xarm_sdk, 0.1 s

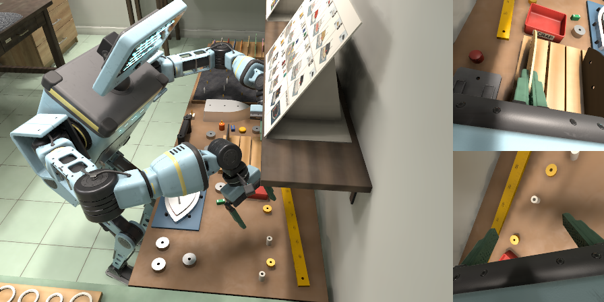R 688 -152 104, 45 4 -89, -44 -86 -27, 108. L 591 207 71, 23 -73 -65, -95 -30 0, 3. Base. Camera 865 -768 862, -31 70 -65, 92 39 -1
right.set_servo_cartesian([688.5, -152.0, 103.7, -163.4, -21.7, -33.2])
right.set_gripper_position(838)
left.set_servo_cartesian([590.9, 207.0, 71.5, -179.9, -49.6, -72.5])
left.set_gripper_position(21)
base.move(0.0, 0.0, 0.0)

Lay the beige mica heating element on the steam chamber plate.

right.set_servo_cartesian([656.7, -116.8, 118.3, -157.8, -22.0, -36.8])
left.set_servo_cartesian([591.0, 207.1, 74.5, -179.7, -49.6, -72.6])
left.set_gripper_position(0)
base.move(0.0, 0.1, 0.0)
